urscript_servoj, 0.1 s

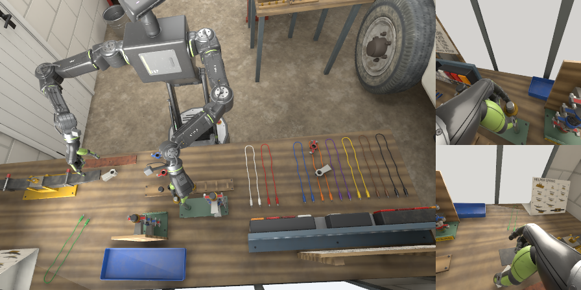R joints 84 80 -87 111 58 -53 85, 519 -372 207, 25 36 -90, 83 -56 0, 55, tips 15 -1 124, 15 95 125, 7 43 74, -10 40 66, -21 39 59. L joints 89 13 -87 62 48 -69 104, 711 51 230, 29 -35 -89, -77 -64 0, 17, tips 13 -24 125, 15 -67 125, 7 -45 63, -10 -42 56, -22 -42 51. Torso joints 437. Base. Camera 908 307 1167, -41 -7 -91, 5 99 -11
servoj([1.4637, 1.3986, -1.5098, 1.9449, 1.0111, -0.9305, 1.4800]) # right
rq_move(109) # right
set_thumb([0.015, -0.001, 0.124]) # right
set_index([0.015, 0.095, 0.125]) # right
set_middle([0.007, 0.043, 0.074]) # right
set_ring([-0.010, 0.040, 0.066]) # right
set_little([-0.021, 0.039, 0.059]) # right
servoj([1.5474, 0.2303, -1.5117, 1.0789, 0.8421, -1.2011, 1.8216]) # left
rq_move(210) # left
set_thumb([0.013, -0.024, 0.125]) # left
set_index([0.015, -0.067, 0.125]) # left
set_middle([0.007, -0.045, 0.063]) # left
set_ring([-0.010, -0.042, 0.056]) # left
set_little([-0.022, -0.042, 0.051]) # left
set_torso([0.437])
set_base([0.000, 0.000, 0.0000])

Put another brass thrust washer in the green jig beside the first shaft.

set_little([-0.021, 0.039, 0.060]) # right
servoj([1.4841, 0.2288, -1.5240, 1.0721, 0.7885, -1.1565, 1.8543]) # left
rq_move(251) # left
set_thumb([0.014, -0.036, 0.122]) # left
set_index([0.017, -0.056, 0.123]) # left
set_middle([0.007, -0.044, 0.063]) # left
set_ring([-0.011, -0.042, 0.057]) # left
set_little([-0.021, -0.042, 0.051]) # left
